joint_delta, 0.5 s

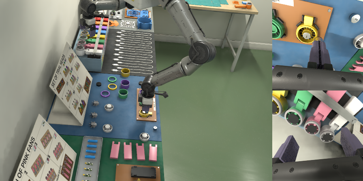R joints -40 6 0 140 0 -100 0, 150 -261 247, 0 -7 -100, -7 99 -7, 94. L joints -5 62 -62 103 28 -46 17, 169 379 79, 0 0 -100, 63 78 0, 2. Torso joints 640. Base. Camera 1015 1210 1182, -52 -57 -64, -78 62 9

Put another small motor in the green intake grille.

R500500500499500501500500 L441417480554347410610498
